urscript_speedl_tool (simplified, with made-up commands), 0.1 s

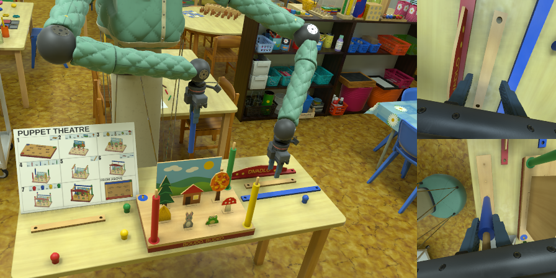R 24 739 1335, 1 100 0, 46 0 -89, 23. L 387 935 1295, -1 100 0, 31 0 -95, 50. Camera 1006, 6 53 85, 99 -11 0

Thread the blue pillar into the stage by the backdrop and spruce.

right: speedl(in_tool([-0.183, -0.020, -0.013, 0.05, 0.06, -1.19]), a=5)
right: rq_move(253)
left: speedl(in_tool([0.004, 0.000, 0.002, 0.00, 0.00, 0.00]), a=5)
left: rq_move(139)
